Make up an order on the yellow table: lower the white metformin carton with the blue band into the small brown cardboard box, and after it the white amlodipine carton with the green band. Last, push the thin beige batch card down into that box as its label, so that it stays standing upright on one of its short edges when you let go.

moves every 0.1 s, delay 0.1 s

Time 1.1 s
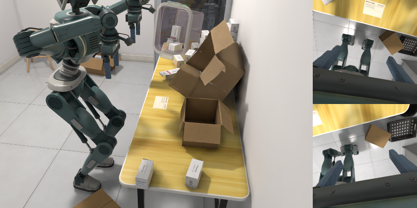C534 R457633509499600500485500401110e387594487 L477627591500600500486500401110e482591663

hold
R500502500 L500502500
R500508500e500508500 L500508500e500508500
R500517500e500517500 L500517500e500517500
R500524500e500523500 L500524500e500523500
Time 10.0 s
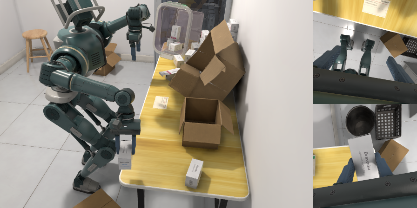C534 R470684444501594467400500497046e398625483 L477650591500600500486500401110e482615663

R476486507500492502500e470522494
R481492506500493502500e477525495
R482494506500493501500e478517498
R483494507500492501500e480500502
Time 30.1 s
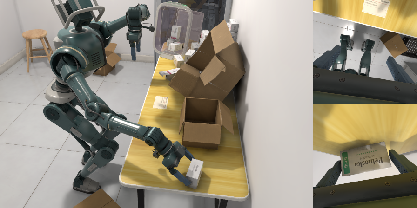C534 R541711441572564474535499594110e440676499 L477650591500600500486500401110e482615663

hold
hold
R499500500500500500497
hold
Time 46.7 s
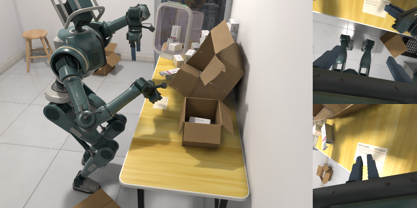C534 R508701570541566562533553422008e426690498 L477650591500600500486500401110e482615663

R500500500500500500497
hold
R500502501
R502507504
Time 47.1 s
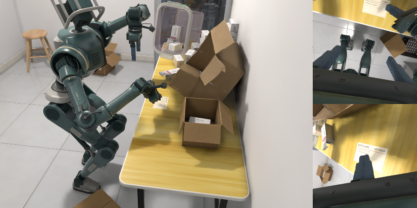C534 R508701570541566562533553422000e426690498 L477650591500600500486500401110e482615663

R505514509
R508522515
R510525518
R511524519
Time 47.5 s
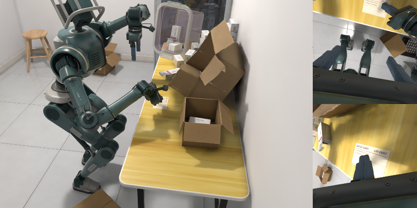C534 R511709576541566563533553422000e428694502 L477650591500600500486500401110e482615663

R510519516
R508513512
R502508508
R492505505e495506502
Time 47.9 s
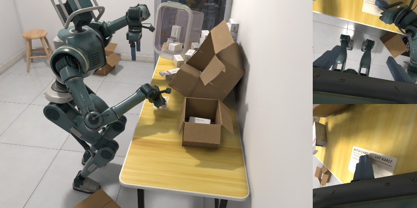C534 R515714581542566562534553422000e431697507 L477650591500600500486500401110e482614663

R483506505500500501500
R474506505
R470506505
R469506505
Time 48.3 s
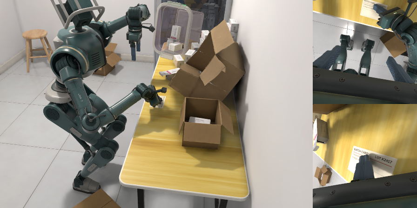C534 R507714582543565562534553422000e426698505 L477650591500600500486500401110e482615663

R469506505
R471506504
R474506503
R479506503
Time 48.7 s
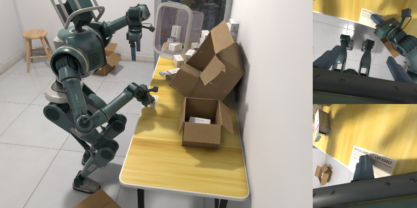C534 R497714584543565563534553422000e419698501 L477650591500600500486500401110e482615663

R484503502
R489495501
R492489499503500503507
R492487494509502503500
